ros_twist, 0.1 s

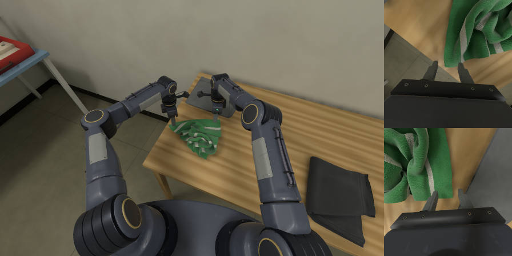R 648 -31 47, -7 -1 -100, 99 8 -7, 50. L 591 193 49, -6 -3 -100, -90 -42 7, 50. Base. Head 8 55. Camera 46 11 782, 57 8 -82, 14 -99 0

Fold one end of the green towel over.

right_twist: {linear: {x: 0.000, y: -0.004, z: -0.017}, angular: {x: 0.04, y: 0.01, z: 0.00}}
right_gripper: {position: 0.050}
left_twist: {linear: {x: 0.004, y: -0.001, z: -0.021}, angular: {x: 0.00, y: 0.00, z: 0.00}}
left_gripper: {position: 0.050}
cmd_vel: {linear: {x: 0.000, y: 0.000}, angular: {z: 0.00}}
head: {pan: 0.00, tilt: 0.00}
